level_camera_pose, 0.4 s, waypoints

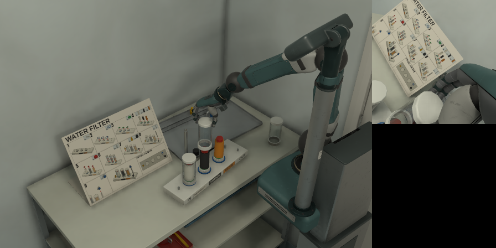R 65 1090 1440, 0 100 0, -87 1 49, 51, tips 15 14 124, 24 80 125, 7 80 126. Base. Camera 1378, -1 61 79, 100 1 0
R516773610500600500413501549051t500500500i500500500m500500500 B500500500

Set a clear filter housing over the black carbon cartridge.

R516787610501600500412501548037t501521497i499490499m500490498
